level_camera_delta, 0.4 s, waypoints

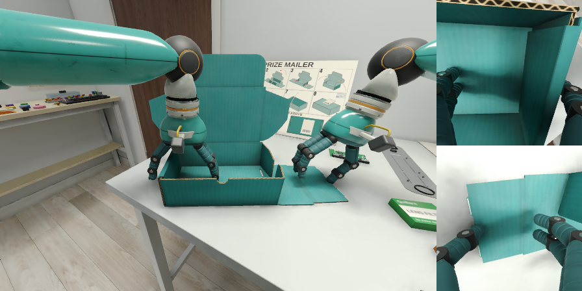R 225 222 297, -30 95 1, -95 -30 -2, 66, tips 0 -43 145, 12 40 146, -12 40 146. L -77 230 298, -7 100 1, -100 -7 -2, 126, tips 0 73 145, 12 -72 147, -12 -72 147. Base. Head -3 27. Camera 252, 0 45 89, 100 0 0

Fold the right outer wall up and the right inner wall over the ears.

R500487501499500518486t500506500i500500500m500500500 L499515498499499508498t500500500i500507502m500499500 B500500500
